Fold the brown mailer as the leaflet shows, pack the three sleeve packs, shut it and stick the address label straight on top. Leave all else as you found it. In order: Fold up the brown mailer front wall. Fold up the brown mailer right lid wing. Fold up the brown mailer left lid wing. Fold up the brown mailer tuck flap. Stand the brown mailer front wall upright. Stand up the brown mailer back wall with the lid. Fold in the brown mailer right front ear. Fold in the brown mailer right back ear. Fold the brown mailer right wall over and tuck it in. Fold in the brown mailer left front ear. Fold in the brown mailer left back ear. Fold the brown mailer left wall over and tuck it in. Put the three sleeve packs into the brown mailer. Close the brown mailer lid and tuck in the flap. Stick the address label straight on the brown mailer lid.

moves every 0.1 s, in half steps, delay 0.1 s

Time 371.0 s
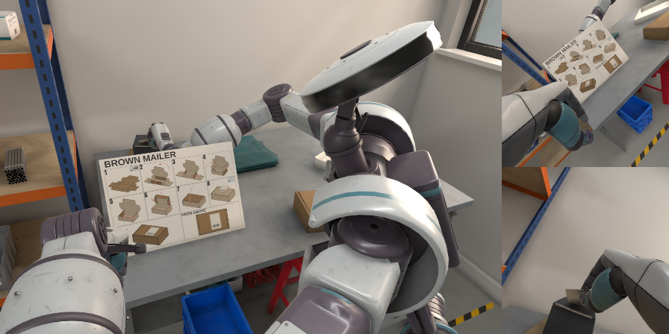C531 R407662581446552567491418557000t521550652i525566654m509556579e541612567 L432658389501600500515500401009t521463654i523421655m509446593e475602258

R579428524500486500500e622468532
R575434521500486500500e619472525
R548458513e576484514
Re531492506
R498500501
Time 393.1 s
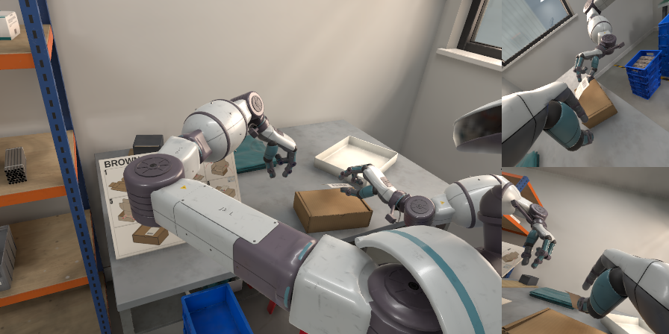C531 R587658500437552558483418555008t521537653i524576655m509555593e733614443 L530650498502600500402502478010t522463654i523421655m509446593e457603395

hold
Ri500496500
Ri500496500
Ri500496500
Ri501496500
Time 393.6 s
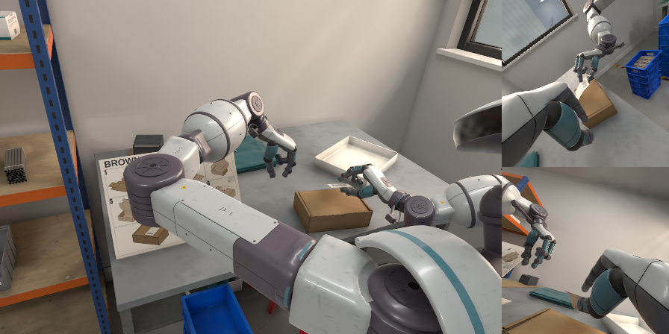C531 R587658500437552558483418555005t521537653i524570655m509555593e733614443 L530650498502600500402502478010t522463654i523421655m509446593e457603395

Ri501496500
Ri501496500
Rt500503500i500499500
Rt500506499i500497499m500500498
Rt501510498i501493497m500499496
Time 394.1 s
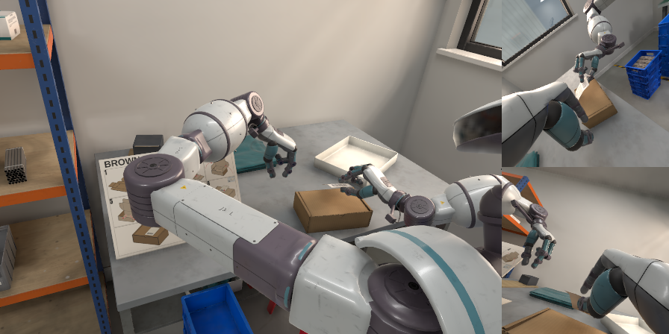C531 R587658500437552558483418555001t521539653i525566655m509555592e733614443 L530650498502600500402502478010t522463654i523421655m509446593e457603395

Rt501511497i501491496
Ri501494497m500500496
Rt500507498i501494498m500500496
Rm500500496
Rm500500496
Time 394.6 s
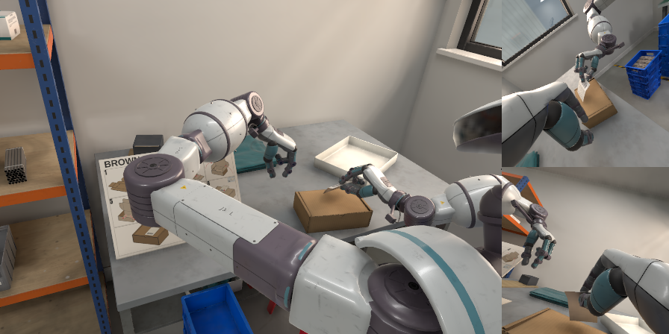C531 R587658500437552558483418555000t522545652i526562653m509554586e733614443 L530650498502600500402502478010t522463654i523421655m509446593e457603395

Rm500500496
Rt501507498i501493498m500500496
Rm500500496
R500502500m500501497 L501504504
R500514502t501508498 L503522521
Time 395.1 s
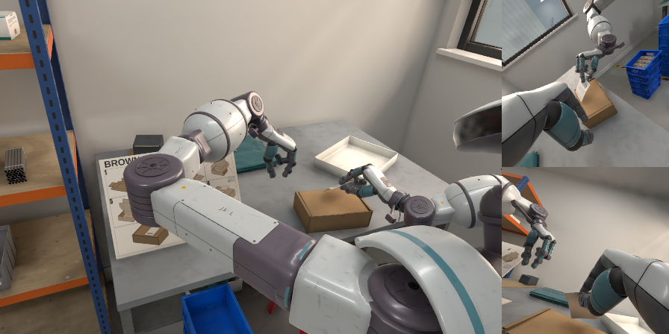C531 R587658500437552558483418555000t522545652i526561653m509554580e733614443 L530650498502600500402502478010t522463654i523421655m509446593e457603395

R499526504m500502499 L507540537
R500532500m500501499e489510506 L510550546
R501530494 L508546544
R502530486 L504528525
R503528482
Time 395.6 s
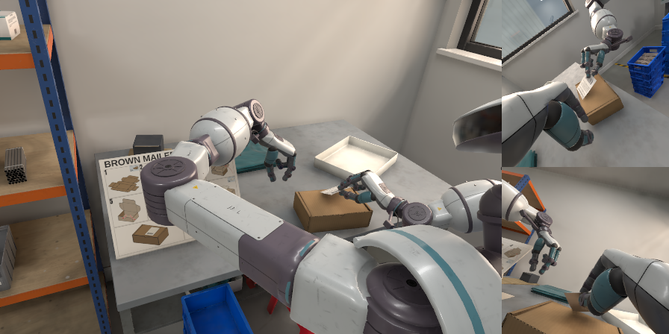C531 R587666499437552558483418555000t522545652i526561654m509556579e731617443 L532660508502600499402502479010t521463654i523421655m509446593e463608403

R503526482
R502528484
R502532486e496514501
R503530490e493510503
R501518494
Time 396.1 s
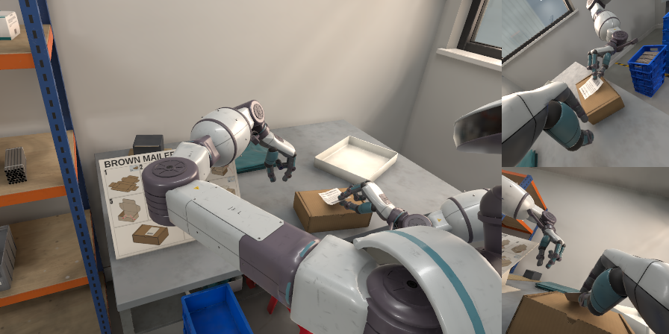C531 R588672495437552558483418555000t522545652i526561654m509556578e731620443 L532660507502600500402502478010t521463654i523421655m509446593e463608403

hold
hold
L500500500
L510502503
R499500504500502500500 L549508511e519496521
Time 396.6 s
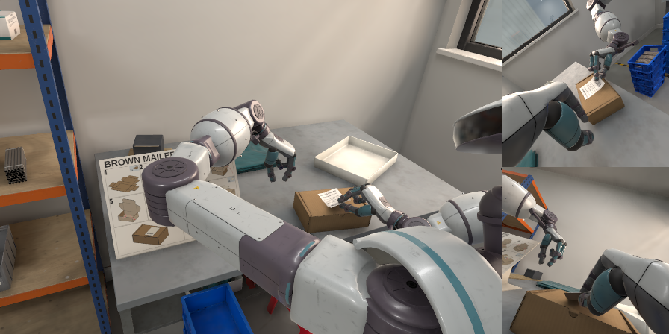C531 R588674495437552558483418555000t522545652i526561654m509556578e730621443 L532660507502600500402502478010t521463654i523421655m509446593e463608403

R497500508 L590514517e537498538
L614518521e548502547
L616518521e552504548
L612520520e556508548
L606518519e556506546
